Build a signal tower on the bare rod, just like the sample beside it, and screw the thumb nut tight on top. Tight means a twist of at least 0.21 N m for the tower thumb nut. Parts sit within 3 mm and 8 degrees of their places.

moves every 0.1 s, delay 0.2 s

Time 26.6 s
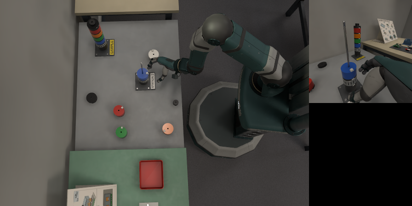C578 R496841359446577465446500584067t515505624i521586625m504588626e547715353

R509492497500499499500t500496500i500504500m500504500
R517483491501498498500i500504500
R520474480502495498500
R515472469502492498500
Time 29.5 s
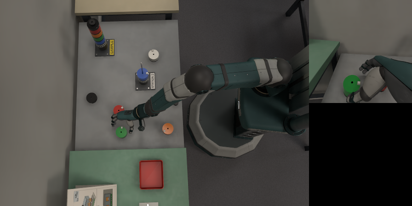C578 R456858293479585451409500541076t515501624i521592625m504592626e534737318

R498513494t500505500i500495500
R499508497t500505500i500495500m500495500
Rt500505500i500495500m500495500
R500500500i500495500m500495500
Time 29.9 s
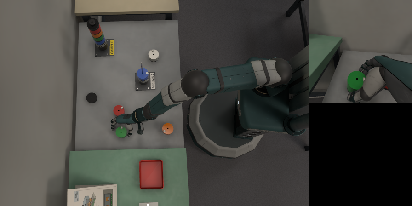C578 R454864290480585451408500539068t515505624i521588625m504588626e532744316

Rt500504500i500495500m500495500
Rt500504500i500495500m500495500
Rt500504500i500495500m500494499
Rt500499500i500499500m500494499
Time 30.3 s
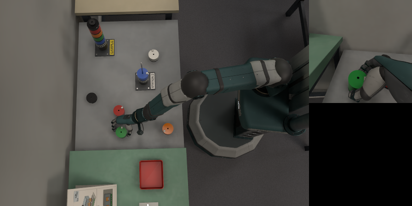C578 R454865290480585451408500539056t515511624i521581625m504582626e532744316

Rt500503500i500499500m500499500
Rt500509500i500496500m500499500
Rt501515499i500493499m501498499
Ri500492499m501496499
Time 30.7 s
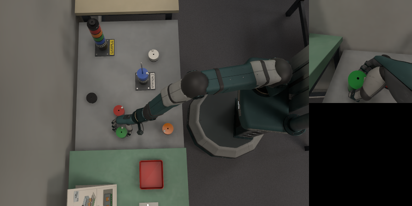C578 R454865290480585451408500539053t515510624i521579625m504578625e532744316

Rt501514498i500490499m500494499
hold
Rm500494499
R500498500
R500487501
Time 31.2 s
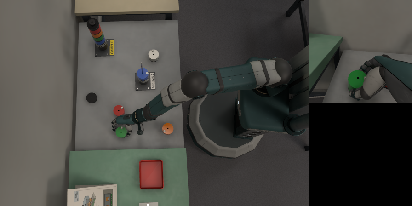C578 R454865290480585451408500539050t515513624i521578626m504578626e532744316

R501474502
R504461509500501500500
R507454516500502500500
R510452522500503500500
